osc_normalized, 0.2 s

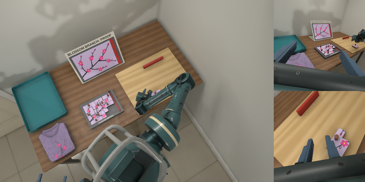R 316 -396 96, 39 -68 -62, -87 -49 -1, 31. L 261 327 287, 67 -74 -8, -74 -66 -11, 110. Base. Camera 37 -42 1349, 25 -23 -94, -67 -74 0

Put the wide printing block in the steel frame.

[-0.163, -0.139, -0.061, -0.001, 0.010, -0.120, 0.40, 0.000, 0.000, 0.000, 0.000, 0.000, 0.000, -1.00, 0.000, 0.000, 0.000]
